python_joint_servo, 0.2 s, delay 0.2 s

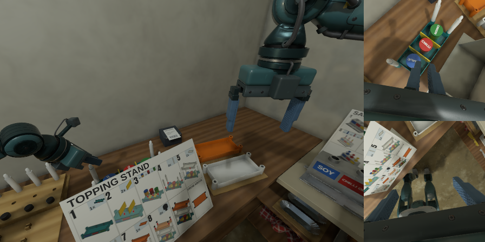R joints 132 41 -102 105 -55 98 -117, 380 -159 1265, 0 0 -100, 0 -100 0, 110. L joints 102 79 -108 119 81 -50 13, 470 304 1059, 49 -27 -83, -49 -87 -1, 15. Torso joints 480. Base. Camera 116 4 1432, 86 0 -51, 1 -100 0
right.servo_j([2.310, 0.718, -1.776, 1.833, -0.965, 1.715, -2.041])
right.gripper.move(0.110)
left.servo_j([1.776, 1.383, -1.876, 2.072, 1.421, -0.880, 0.224])
left.gripper.move(0.015)
torso.move(0.480)
base.move(0.000, 0.000, 0.000)

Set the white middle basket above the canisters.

right.servo_j([2.311, 0.720, -1.775, 1.834, -0.964, 1.715, -2.041])
left.servo_j([1.777, 1.383, -1.875, 2.071, 1.431, -0.883, 0.221])
base.move(0.048, -0.053, -0.174)
